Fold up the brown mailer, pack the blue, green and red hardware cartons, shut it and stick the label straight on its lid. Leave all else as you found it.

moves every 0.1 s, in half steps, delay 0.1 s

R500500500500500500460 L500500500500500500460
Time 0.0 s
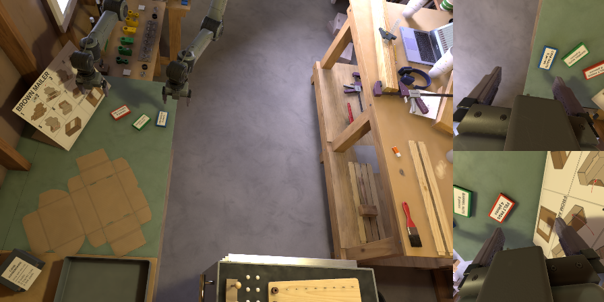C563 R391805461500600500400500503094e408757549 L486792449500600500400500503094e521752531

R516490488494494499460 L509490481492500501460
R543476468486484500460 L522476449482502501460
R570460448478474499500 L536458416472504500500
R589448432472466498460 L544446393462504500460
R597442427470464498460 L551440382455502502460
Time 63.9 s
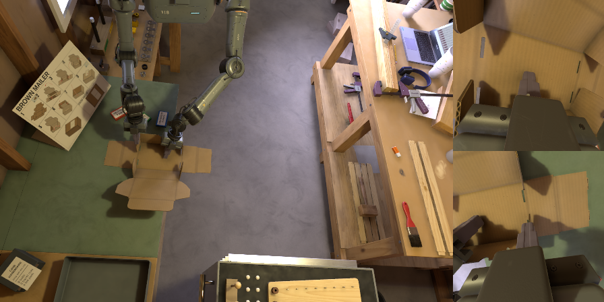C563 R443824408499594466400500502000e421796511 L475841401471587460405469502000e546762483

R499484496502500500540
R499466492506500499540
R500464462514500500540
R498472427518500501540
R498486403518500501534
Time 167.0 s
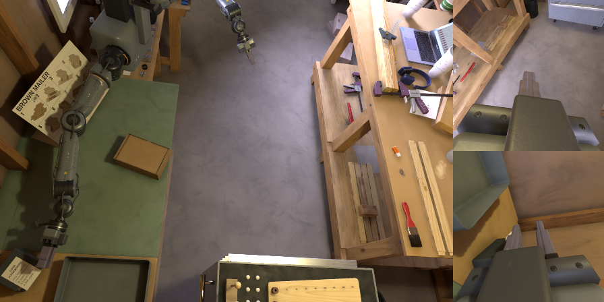C563 R379811269487505401500400495028e378798413 L588822548551560438414538466000e511778653

R500508500e500508500 L500508500
R498508500e500508500 L500508500
R500508500e500510500 L500508500
R500508500e500510500 L500508500
R500510500e502510500 L500508500
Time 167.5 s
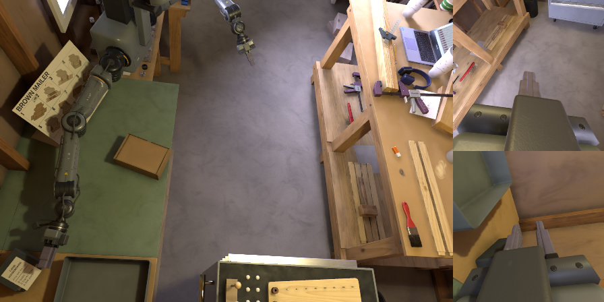C563 R379813269487505401500400495028e378800413 L588825548551560438414538466000e511780653

R500510500e502508500 L500510500
R500508500e500508500 L500510500
R500508500e500508500 L500508500
R500506500e500506500 L500506500
R500506500e500504500 L500504500
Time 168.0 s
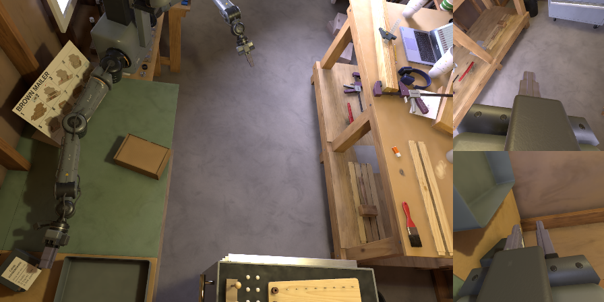C563 R379815269487505401500400495028e379802413 L588827548551560438414538466000e511782653

Re500504500 L500504500
hold
hold
hold
hold
R500516500500502500500
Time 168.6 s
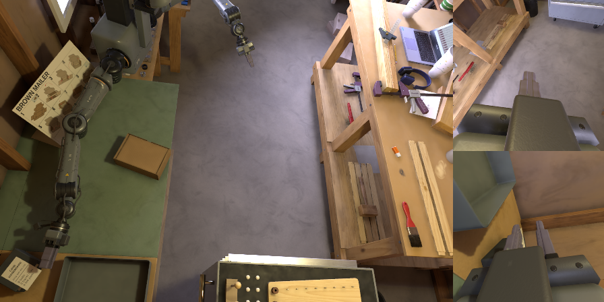C563 R379816269487505401500400495028e379803413 L588827548551560438414538466000e511783653

R498532500
R498536498502502498500
R494532497502504498500
R490520497502504500500
R482506497502504500500
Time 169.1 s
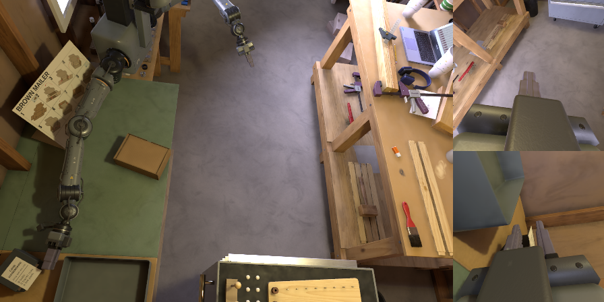C563 R378824268485507401499400493028e383805412 L588827548551560438414538466000e511783653

R480502495504504499500
R479502495504504501500
R479506495502504500500
R484500496e553530494
R496496499e535524497
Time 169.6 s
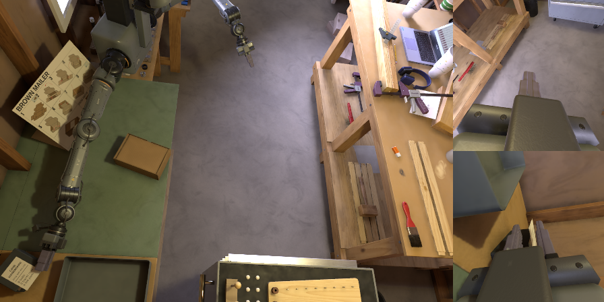C563 R373824267482509402498400491028e392810411 L588827548551560438414538466000e511783653

hold
R498498500
hold
hold
hold
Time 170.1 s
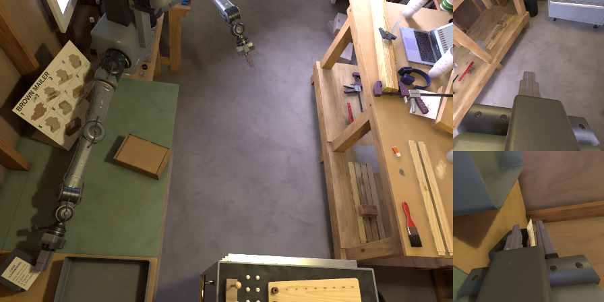C563 R373824267482509402498400491028e394811410 L588827548551560438414538466000e511783653

hold
R500502500e488492500
R500506500500500500472e480488501
R498504502e486494500
Re494498499
R500502500
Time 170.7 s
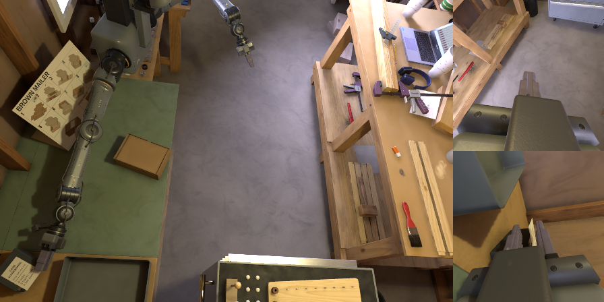C563 R372825267481509402498400491028e391809411 L588827548551560438414538466000e511783653

hold
hold
hold
hold
hold
hold
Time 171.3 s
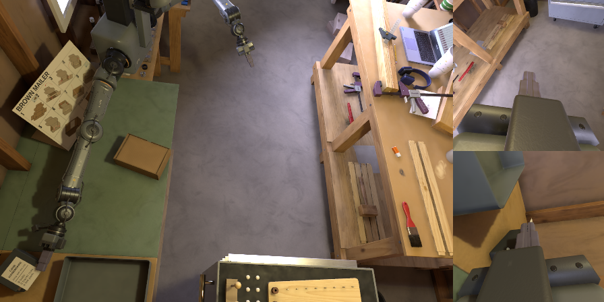C563 R372824267481508402499400492000e392810411 L588827548551560438414538466000e511783653

R500502500
R506498499e498492500
R512494498e496486499
R516490498e496488499
R520490499e492488501
R516488500e484486502
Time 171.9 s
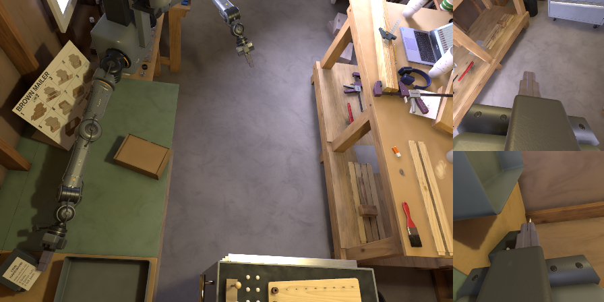C563 R375823267481509402498400491000e391807411 L588827548551560438414538466000e511783653

R516484500498500500500e484488502
R520478501e481488503
R526472502496500501500
R526470502
R522472503496500501500
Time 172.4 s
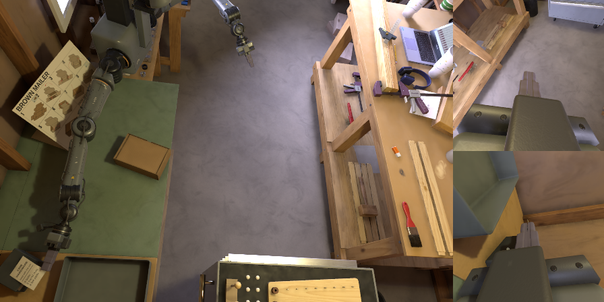C563 R381817267481507402499400493000e387804411 L588827548550560438414538466000e511783653

R512482504
hold
hold
hold
hold
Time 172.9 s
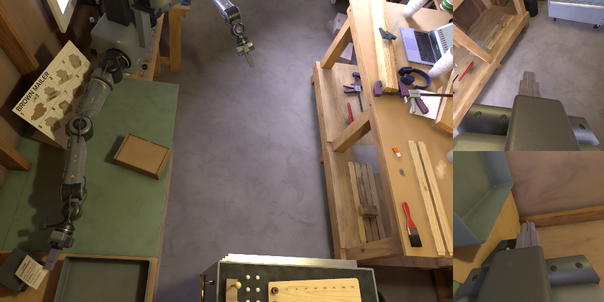C563 R383814268481505402499400495000e385804412 L588827548551560438414538466000e511783653

R500492500e502492500 L500492500e500492500
R498476500e502476500 L500478500e500476500
R500462500e500462500 L500462500e500462500
R502452500e498456500 L500450500e500456500
R500448500e498456500 L500446500e500454500
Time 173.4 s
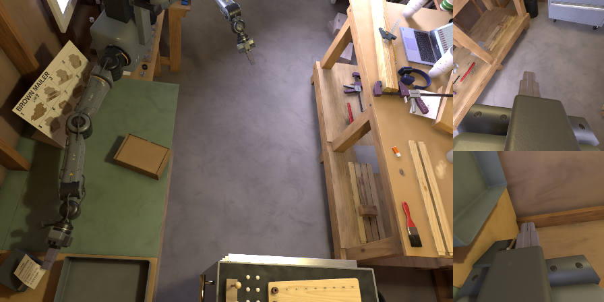C563 R383806268481505402499400495000e385796412 L588819548551560438414538466000e511775653

R498452500e500458500 L502454500e500456498
R498458500e500460500 L500460500e500458498
R500462500e500460500 L500462500e500460500
R500462500e500460500 L500460500e500460500
R502466500e502460500 L500466500e500462500
